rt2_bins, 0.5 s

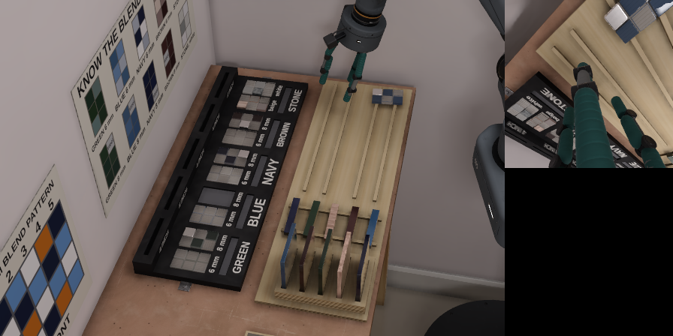R 397 -370 79, 25 -6 -97, -94 22 -26, 70. Base. Camera 562 1156 1309, 3 -71 -70, -100 2 -6

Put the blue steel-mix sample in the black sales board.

0 58 118 125 127 128 131 116 128 128 128
